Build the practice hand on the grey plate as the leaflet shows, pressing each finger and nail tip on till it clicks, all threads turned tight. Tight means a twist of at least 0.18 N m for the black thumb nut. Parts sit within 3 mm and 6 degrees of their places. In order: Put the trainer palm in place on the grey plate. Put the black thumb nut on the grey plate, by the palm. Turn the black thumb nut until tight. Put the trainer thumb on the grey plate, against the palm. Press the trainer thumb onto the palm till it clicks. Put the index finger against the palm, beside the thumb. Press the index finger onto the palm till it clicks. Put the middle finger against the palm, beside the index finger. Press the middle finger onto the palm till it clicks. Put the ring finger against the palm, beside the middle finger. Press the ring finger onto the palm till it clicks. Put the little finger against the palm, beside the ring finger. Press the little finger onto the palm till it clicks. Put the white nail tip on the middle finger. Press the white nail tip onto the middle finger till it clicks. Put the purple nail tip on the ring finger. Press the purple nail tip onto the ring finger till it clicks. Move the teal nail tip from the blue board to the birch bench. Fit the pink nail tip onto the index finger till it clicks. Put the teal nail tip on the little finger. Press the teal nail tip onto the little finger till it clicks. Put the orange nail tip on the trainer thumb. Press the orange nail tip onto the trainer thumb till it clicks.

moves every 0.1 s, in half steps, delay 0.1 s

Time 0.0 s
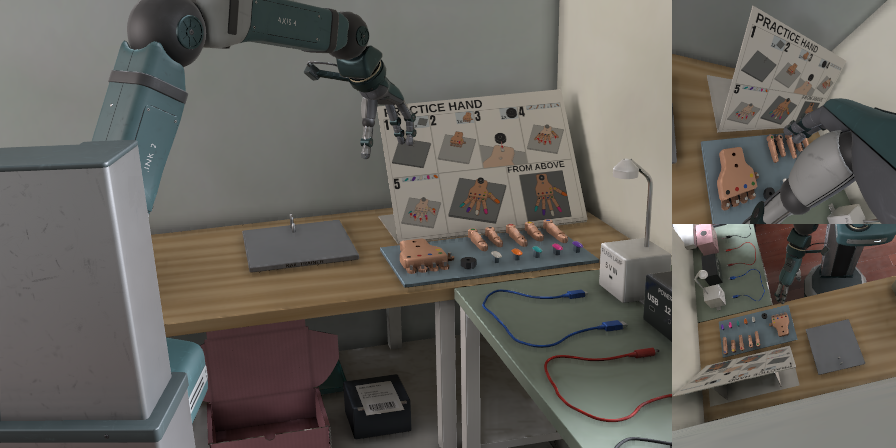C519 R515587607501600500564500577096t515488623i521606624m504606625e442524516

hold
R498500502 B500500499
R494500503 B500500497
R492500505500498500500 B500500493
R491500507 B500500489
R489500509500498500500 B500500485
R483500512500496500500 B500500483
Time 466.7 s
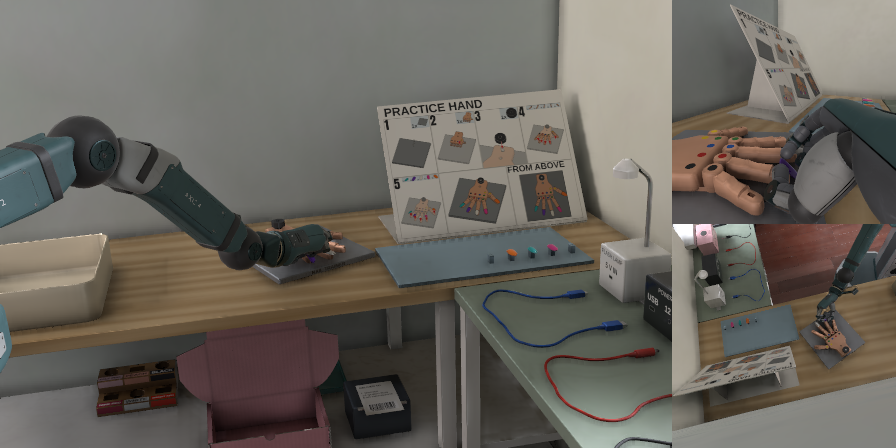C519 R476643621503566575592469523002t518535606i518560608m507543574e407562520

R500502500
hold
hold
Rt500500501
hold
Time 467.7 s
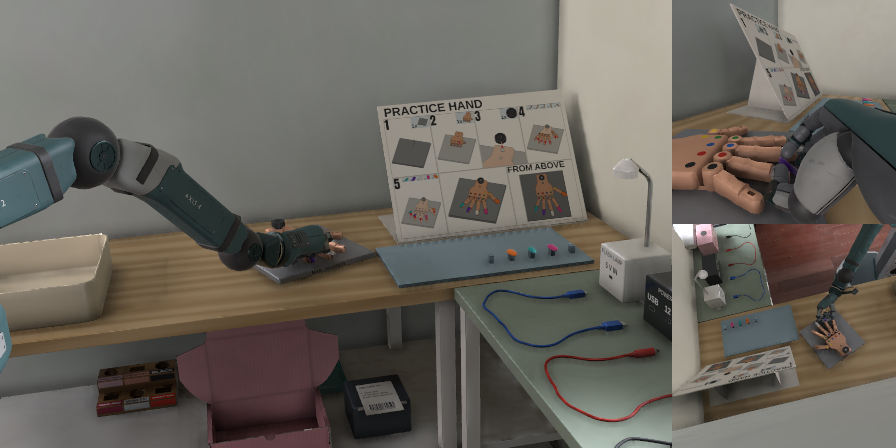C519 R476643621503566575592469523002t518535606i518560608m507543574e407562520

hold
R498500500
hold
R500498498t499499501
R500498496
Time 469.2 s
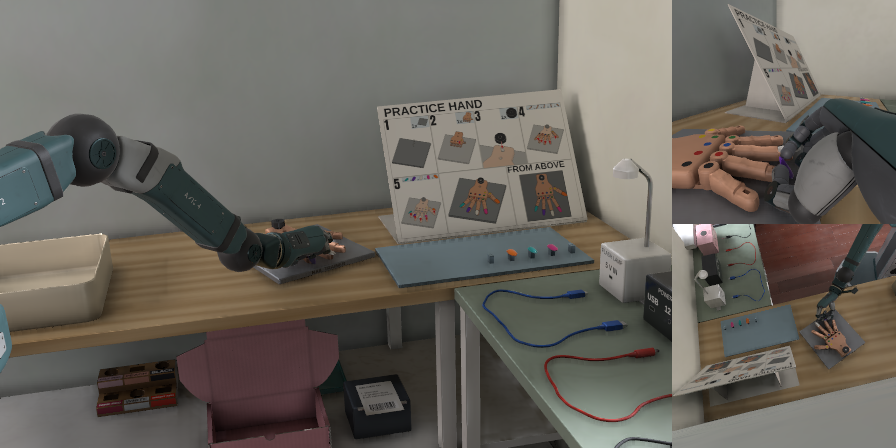C519 R476643620504566575592469523005t517532606i518562608m507543574e407561520

R502498498i499506500
R500498498500500500500t500498500
R500498498
hold
hold
R501494494
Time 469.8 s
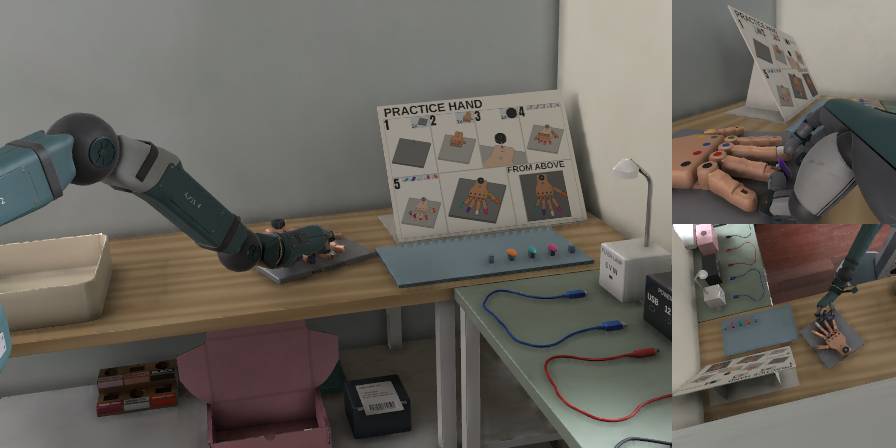C519 R476643619504566575592469523014t517526607i517568608m507543574e408561519

R503486490498500500500
R505482488490500503500
R507482489483500508500
R507484491475498512500
R505482494471498515500
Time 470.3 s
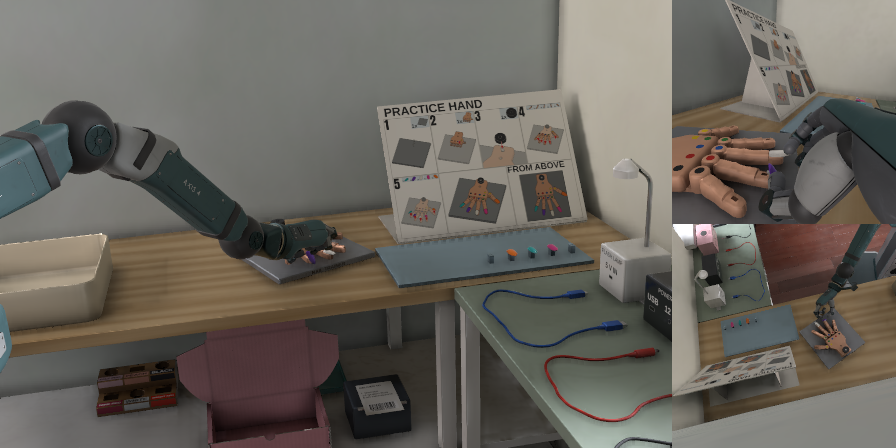C519 R477639616501574567593475526014t517526607i517568608m507543574e407555518

R505482494467496517500
R505484494465496517500
R505486494467496517500
R505488494473496514500
R505492494481496512500
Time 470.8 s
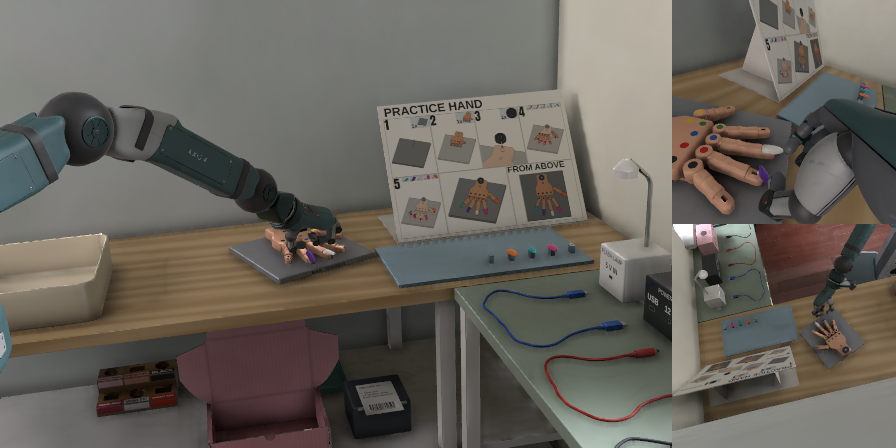C519 R478636614487588545594497533014t517526607i517568608m507543574e408554517

R504494496487498507500
R502496498492498505500
hold
hold
hold
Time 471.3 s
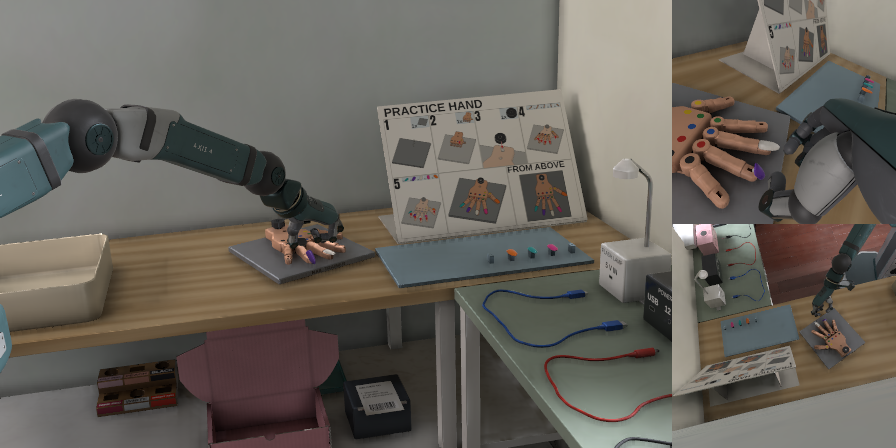C519 R478636614483591539594503534014t517526607i517568608m507543574e408556517

Rt499502502i501498501
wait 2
Rt500502502i501498501
hold
Rt500502502i501498501
Rt500502502
Ri501498501
Rt500502502
Ri501498501
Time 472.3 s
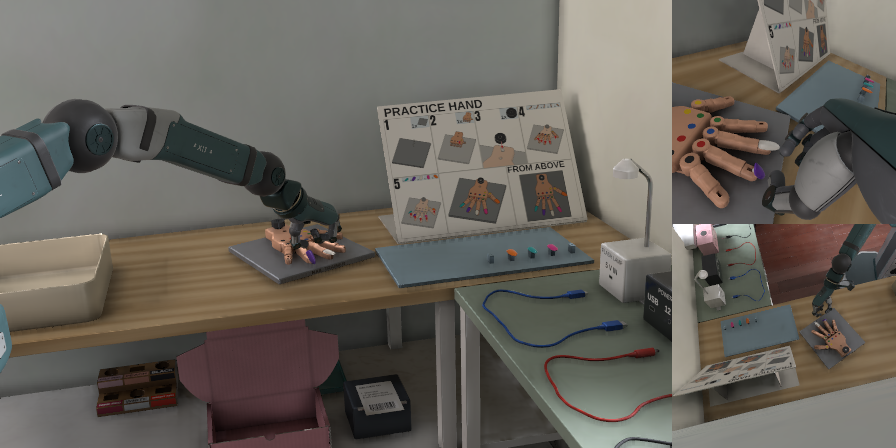C519 R478636614483591539594503534007t516531613i520563610m507543574e408556517

Rt500502502
Ri501498501
hold
Rt500497504i500504506
Rt499484509i498519513
Rt500470510i496535513
Rt501464506i495534506
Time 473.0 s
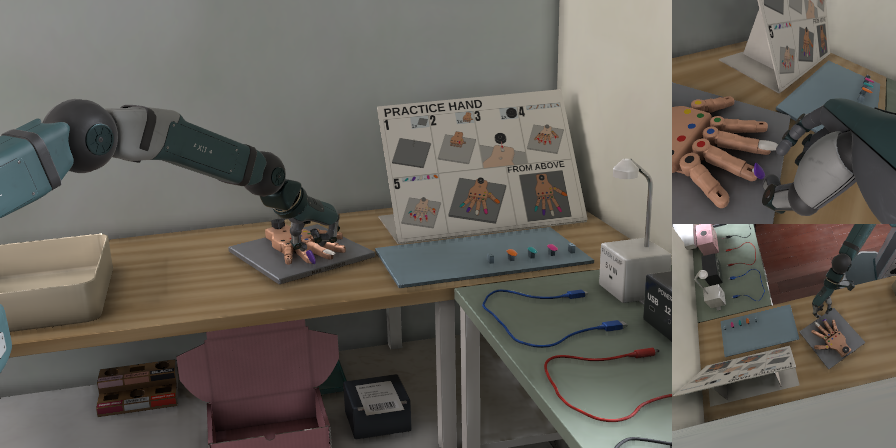C519 R478636614483591539594503534029t516518623i519581625m507543574e408556517

Rt500470500
Ri498512498
Rt499493498
hold
hold
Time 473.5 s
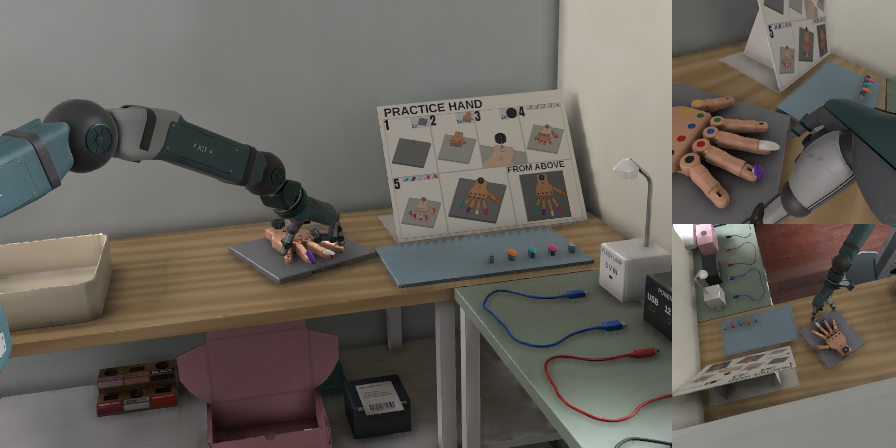C519 R478636614483591539594503534071t515488623i516605624m507543574e408556517

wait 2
R500502500t500504501i500496501
Rt500517502i500482502
R500502500t500516501
Rt500513500i500486500
Rt500509500i500489500
Rt500513500i500488500
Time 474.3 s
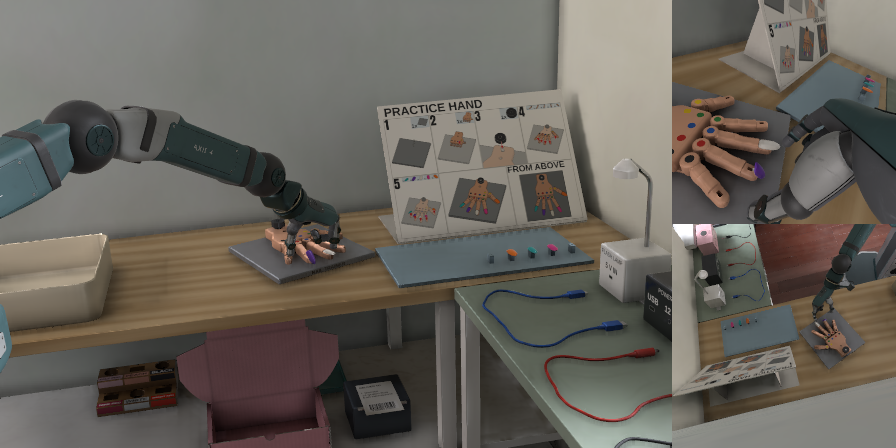C519 R478636614483591539594503534044t515505624i516586625m507543574e408556517

Rt500513500i500488500
Rt500511500i500488500
Rt500509500i500488500
Rt500509500i500488500
Rt500510500i500489500
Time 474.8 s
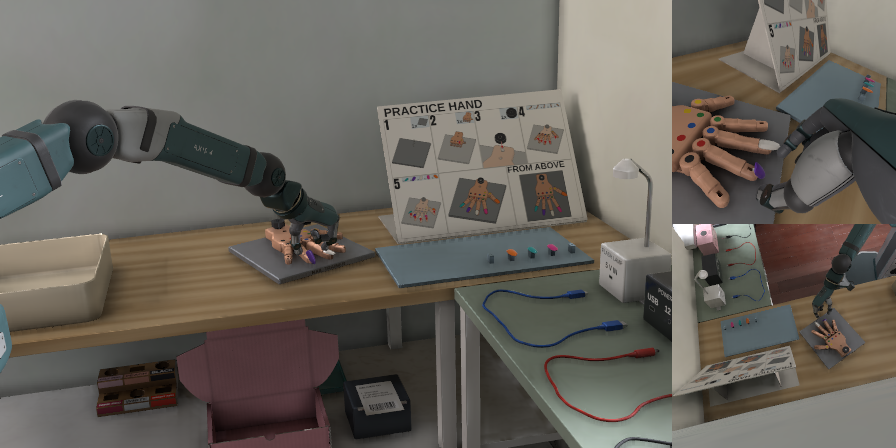C519 R478636614483591539594503534019t515522625i516567626m507543574e408556517

Rt500504500i500494500
R500502498t500505500i501494500
R500504498t500505500i501494500
R500504500t500505500i501494500
R500504500t500506499i501494499
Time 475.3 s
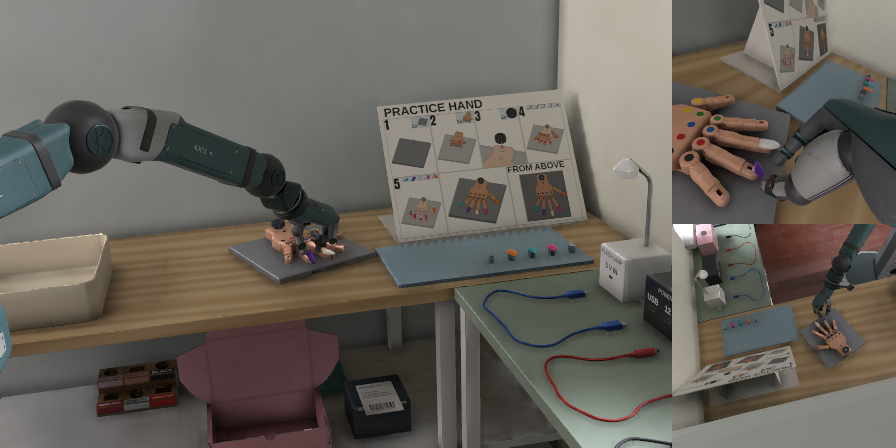C519 R478637613483591539594503534004t515531625i516556626m507543574e408557517

R500504500t499506499
Rt500506500
Rt500504500i500499500
R500500500t500504500
Rt500505500
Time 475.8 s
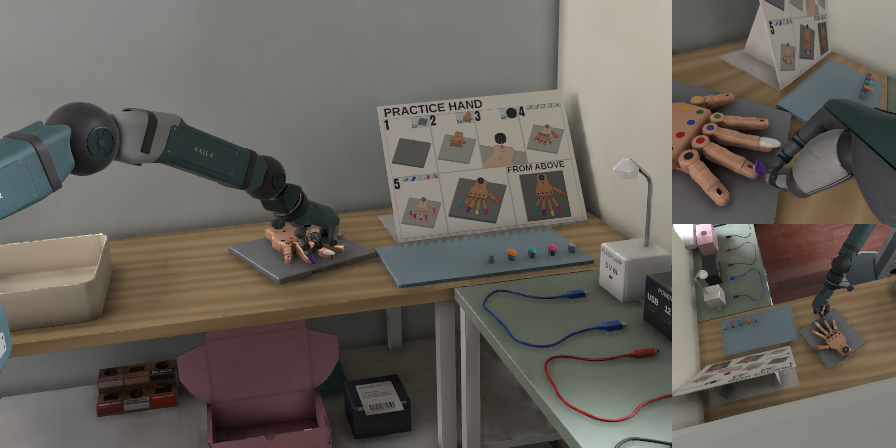C519 R478637614483591539594503534000t515538624i517552625m507543574e408557517

Rt500502499i500498499
Rt500502499i500497499m500500499
Rt500502499m500500498
hold
hold
R500504500m500500499
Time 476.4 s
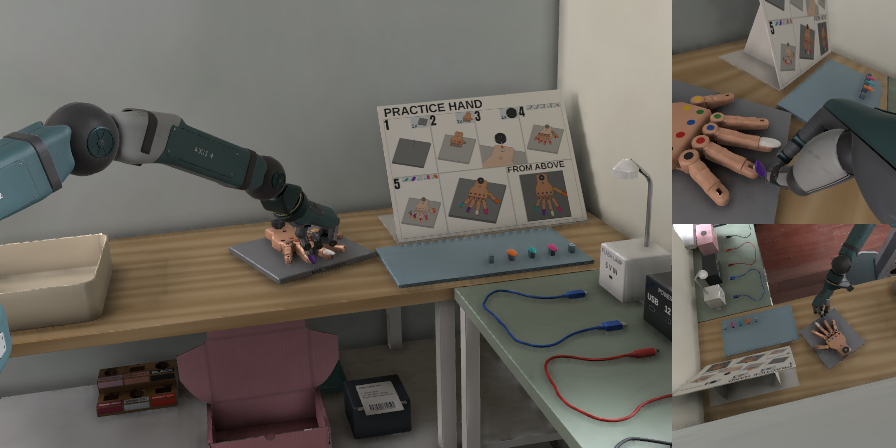C519 R478637614483591539594503534000t515539624i517551625m507543572e408557517

R500510502
R500512504
R500510504
R498506504
R498504504
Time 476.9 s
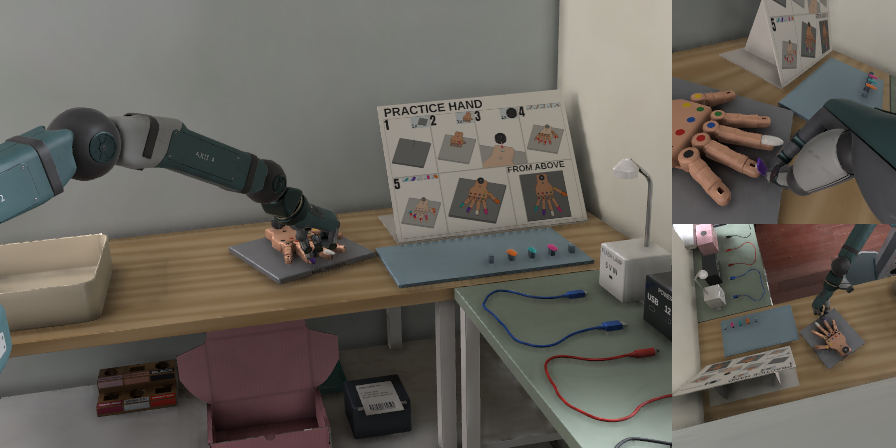C519 R478640614483590539594503534000t515539624i517551625m507543571e409559518

hold
R498500502
R498500502
hold
R500500502
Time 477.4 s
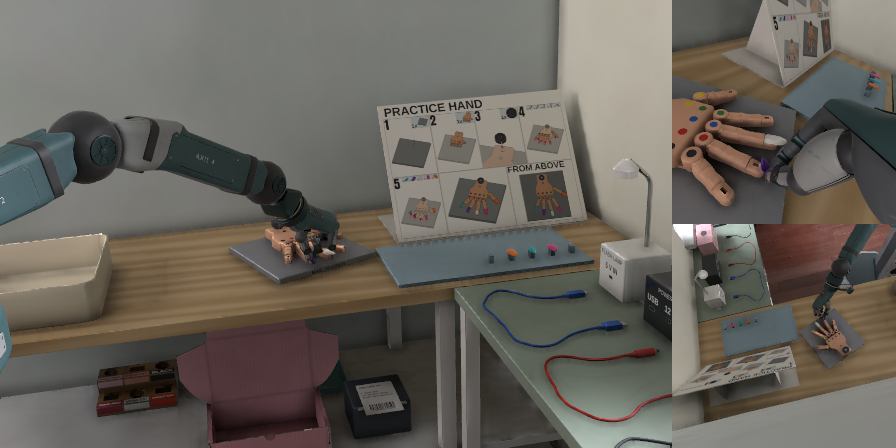C519 R478640615483590539594503534000t515539624i517551625m507543571e409560518

hold
hold
R498500500
hold
hold
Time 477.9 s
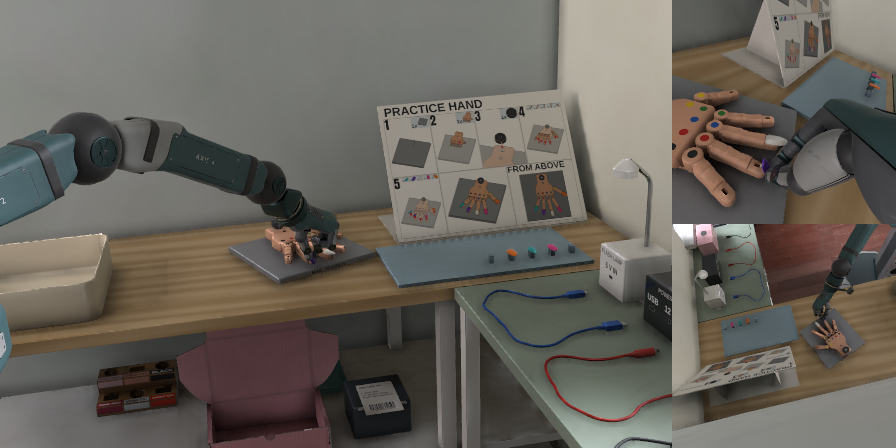C519 R478640615483590539594503534000t515539624i517551625m507543571e409560518

hold
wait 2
R500498500502502500500
R498500502
R498500502500500500500
hold
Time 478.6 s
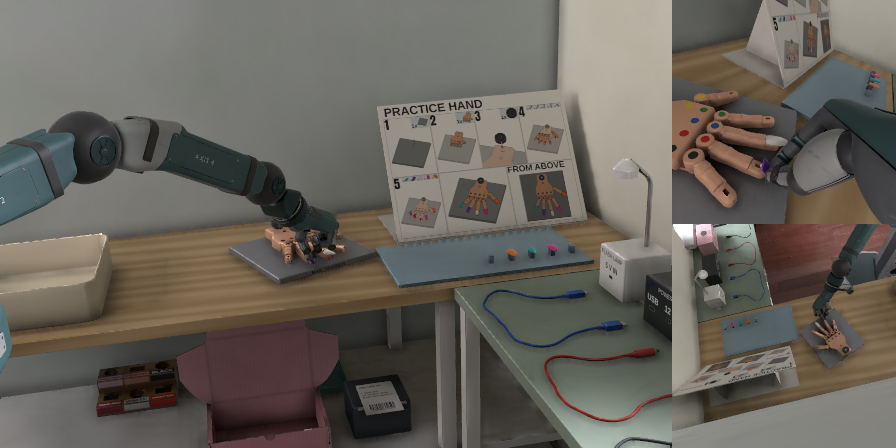C519 R477640616483590540594503534000t515539624i517551625m507543571e408560519

hold
hold
hold
hold
R498500502
hold
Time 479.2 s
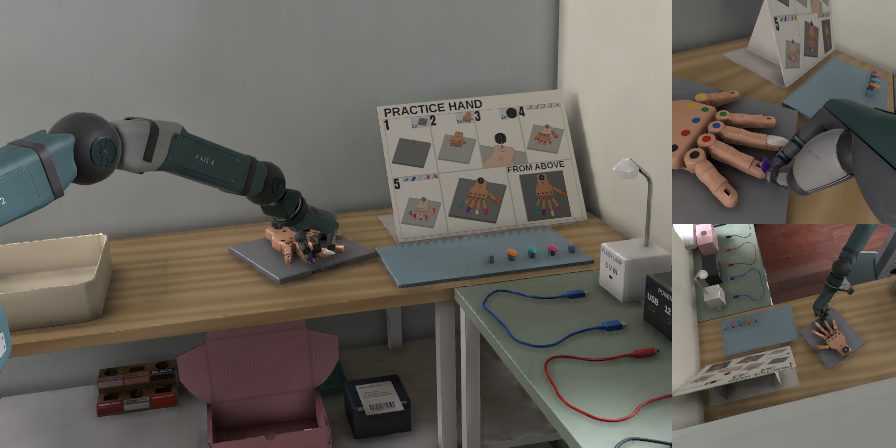C519 R477640616483590540594503534000t515539624i517551625m507543571e408561519

hold
hold
R498502502
hold
hold
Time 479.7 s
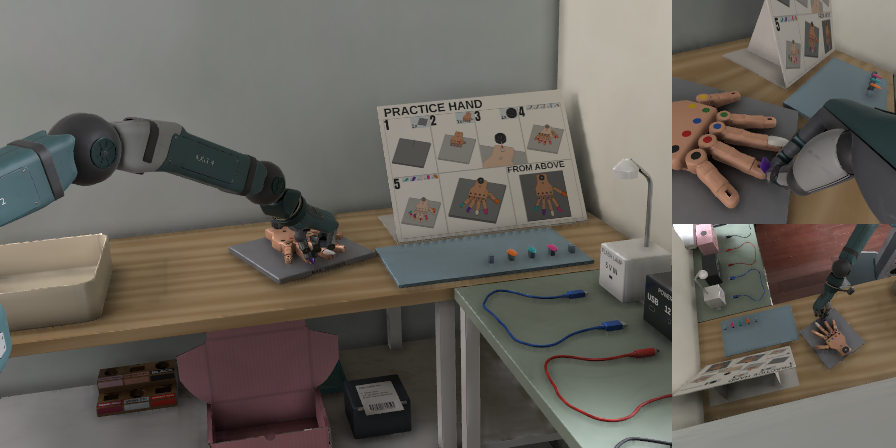C519 R477640616483590540594503534000t515539624i517552625m507543571e408561519

hold
R500500500
R500498498
hold
R502496498
R502496498
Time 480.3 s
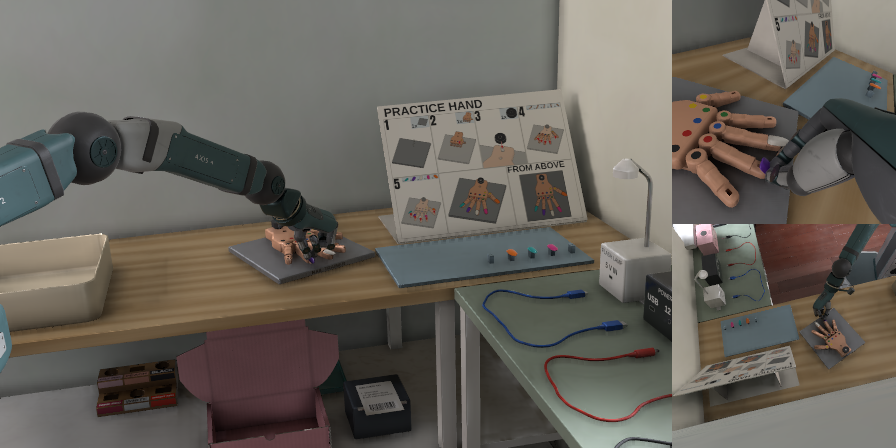C519 R477640616483590540594503534000t515539624i517551625m507543571e408560519

R502494498
R500492500
R500490502
R498490504
R498490504
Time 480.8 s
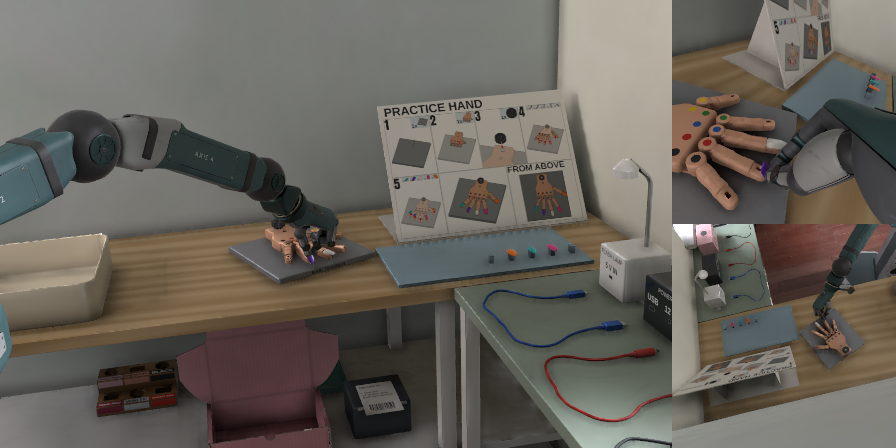C519 R477638616483590540594503534000t515539624i517551625m507543571e408560518

hold
hold
hold
R498500502502502500500
R498502504
R498502504
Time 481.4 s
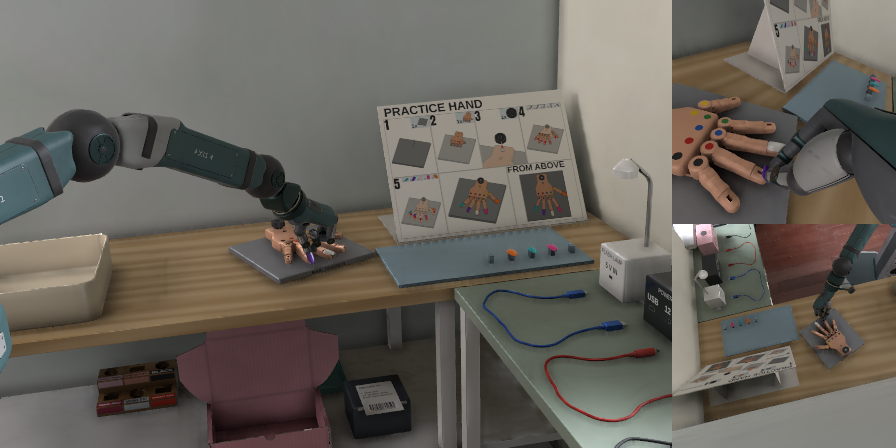C519 R477637617483590541594503534000t515539624i517551625m507543571e408560519

R498502502500500502500
R498500502
R498498504498500502500
R498498504
R498500504496500502500
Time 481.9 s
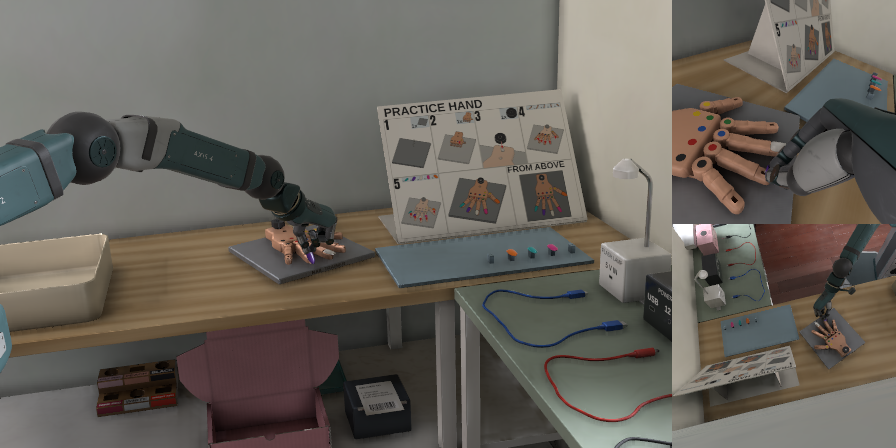C519 R477637618482590540594504534000t515539624i517551625m507543571e408561519

R498500504496500502500
R498500504496500502500
hold
hold
hold
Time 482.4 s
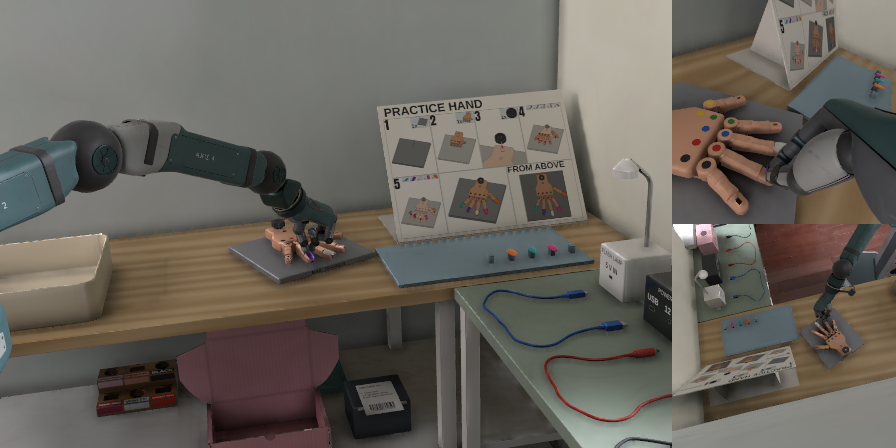C519 R476638619480590538594507534000t515539624i517551625m507543571e408564520

R500502502500500502500
R500502502498500502500
R500502504496500502500
R500502502496500502500
R498502502
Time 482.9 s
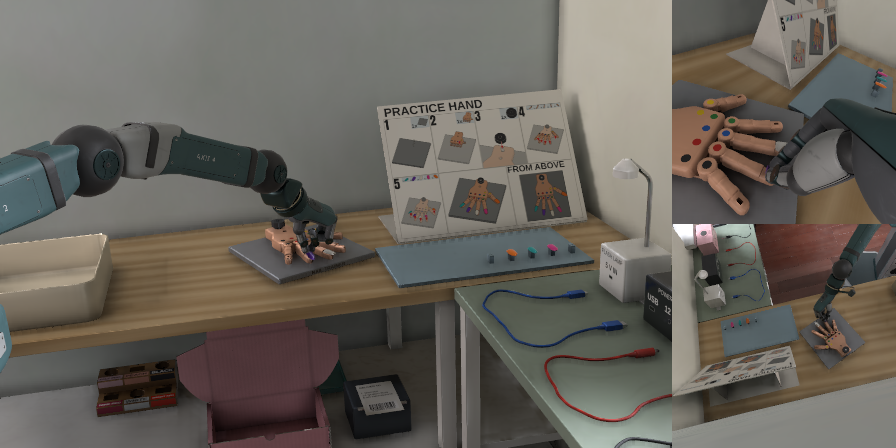C519 R476638619479591537594508534000t515539624i517551625m507543571e408567520

R498504502498500502500
R498504502498500502500
R500504502
hold
hold
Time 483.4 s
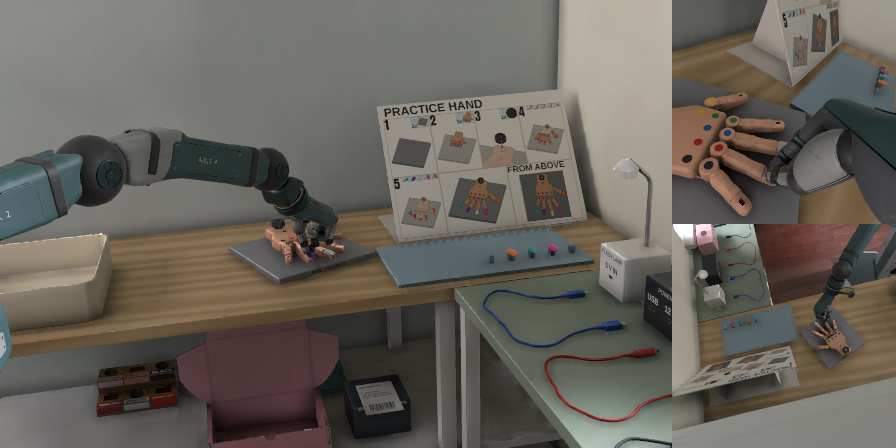C519 R476638620478591535594510533000t515540624i517552625m507543571e408569521

R498504500
hold
R498504502
R498506502
hold
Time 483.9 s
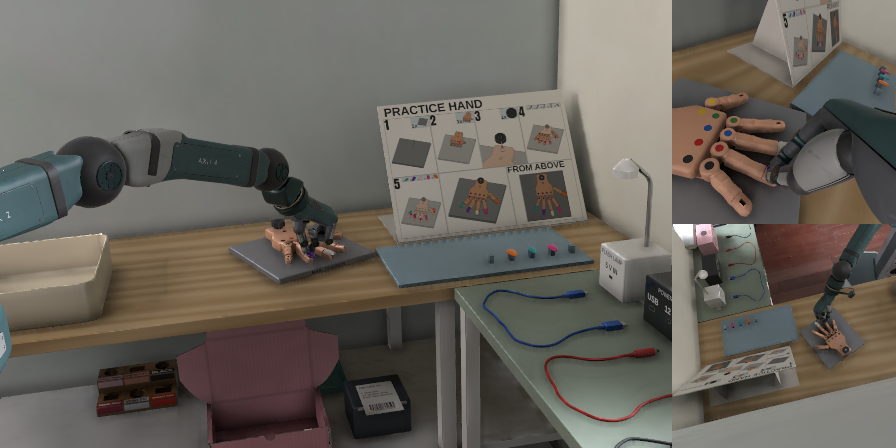C519 R476638620478591536594510534000t515540624i517552626m507543571e408570521

hold
hold
R498508500
hold
R498510498
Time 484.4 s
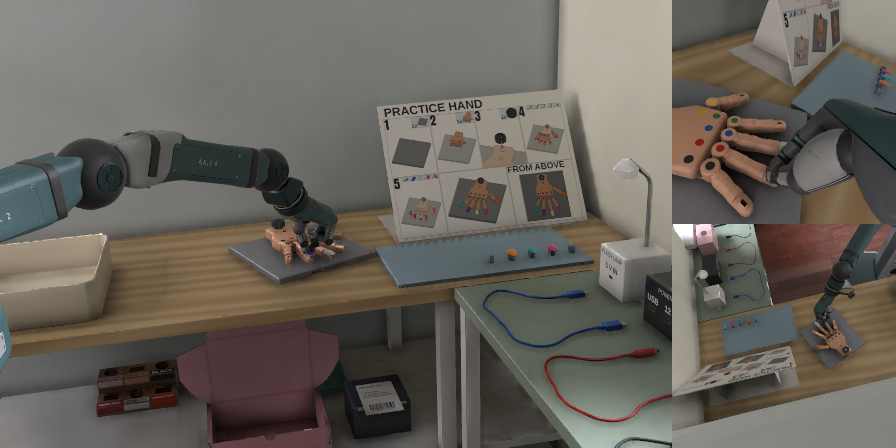C519 R476639620478591536594510534000t515540624i516552626m507543571e408570521

hold
R498510498
R498512498
hold
hold
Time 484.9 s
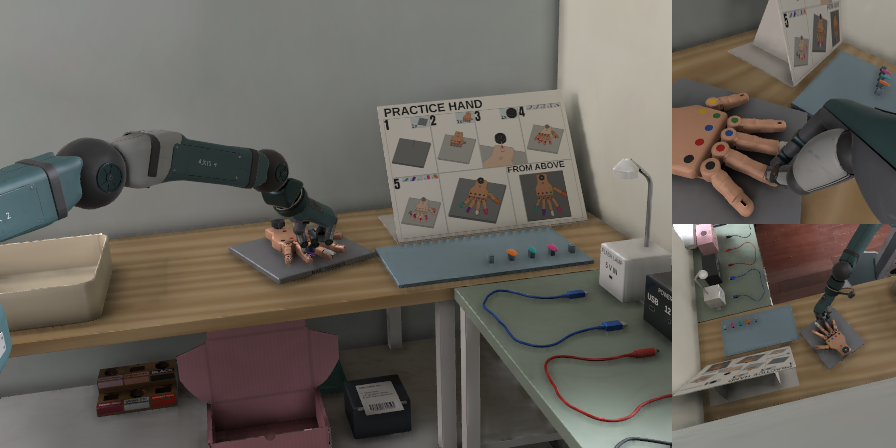C519 R476639620478591536594510534000t516540624i516552626m507543571e408570521

R498512496502506504500
R497512494509514507500
R499512494511516507500
R499514494511516507500
R499514494513516509500
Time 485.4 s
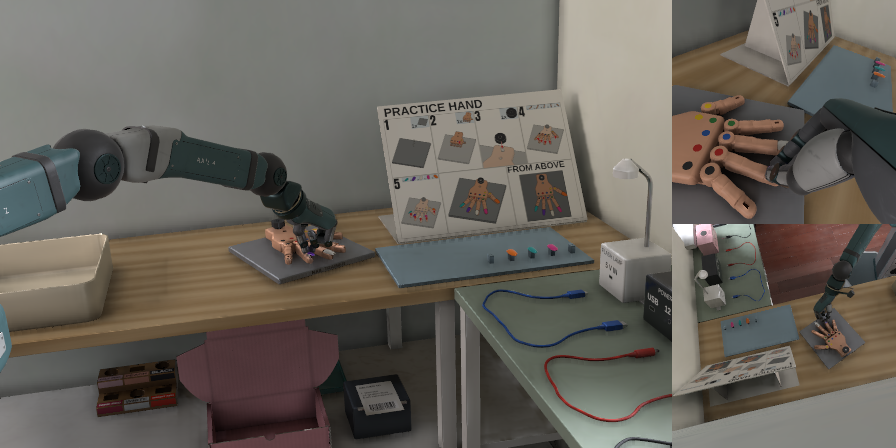C519 R476639620478587543596511526000t516540624i517553626m507543571e408565520

R497512494513516507500
R498512496508510505500
hold
hold
hold
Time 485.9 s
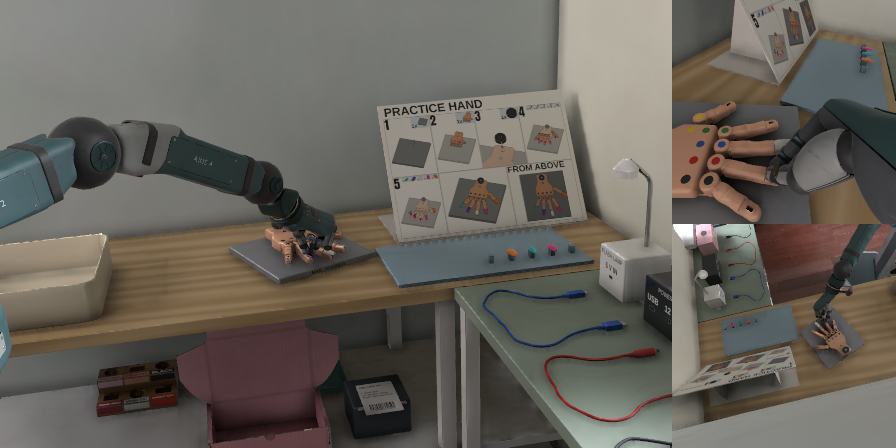C519 R476639619479583552597513518000t516540624i517553626m507543571e408562520

R498512498
R498514498
R498514498498500502500
R500514498496502504500
R500514500495502506500
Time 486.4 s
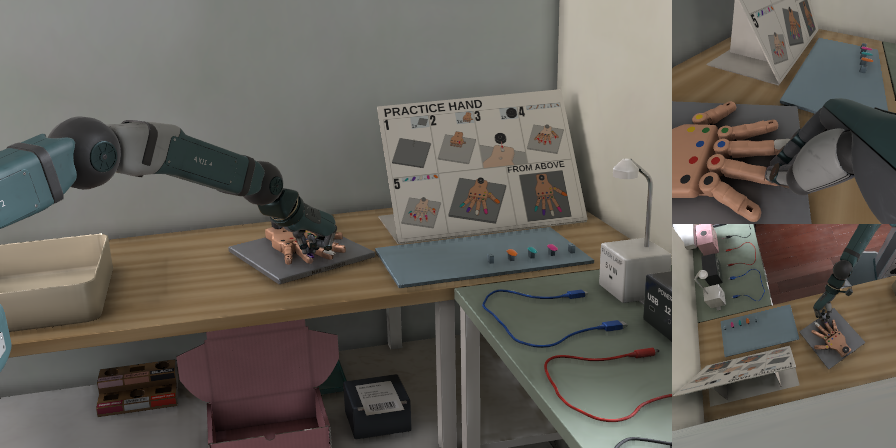C519 R476639619479583552597514518000t516540624i517553626m507543571e408563520

R500514500495502508500
R500514500493502509500
R500514500493502509500
R500514500493502507500
R500514500493502507500
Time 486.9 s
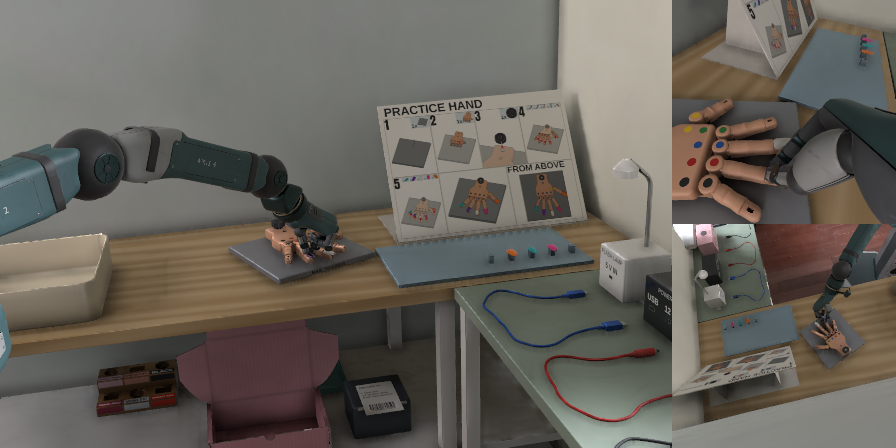C519 R477639620475584549597520515000t516540624i517552626m507543571e409568520

R500514500493502507500
hold
R498514498
R498514498498500502500
hold
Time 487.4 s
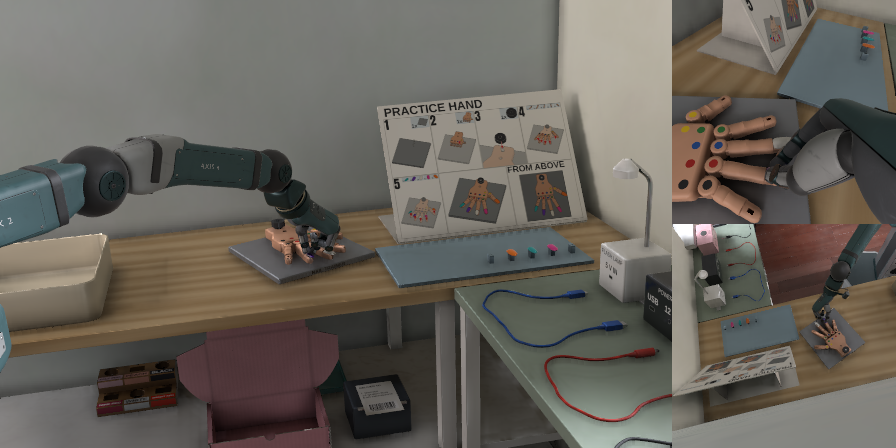C519 R477639620473584546596523514000t516539624i517552625m507543571e409573521

hold
R498514498502504502500
R498516496504508504500
R498516496506510503500
R498518496506510503500
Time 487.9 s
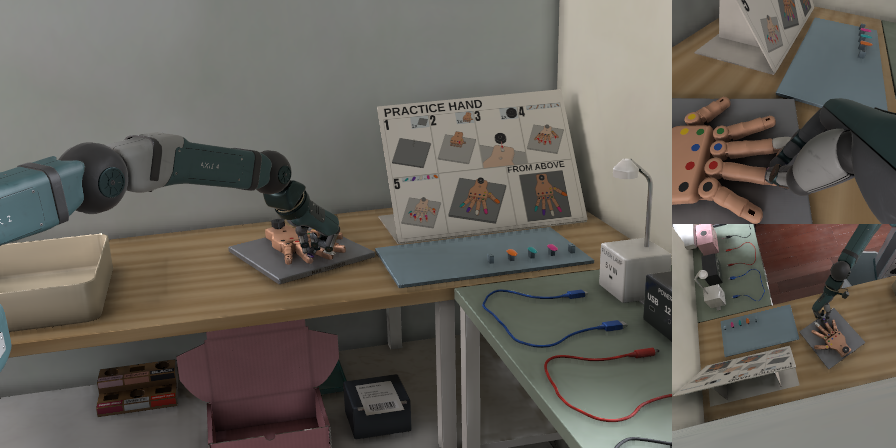C519 R477639620474583550596524511000t516539624i517552625m507543571e409570520

R495518494506510503500
R495518494506510503500
hold
R498518496500502502500
hold
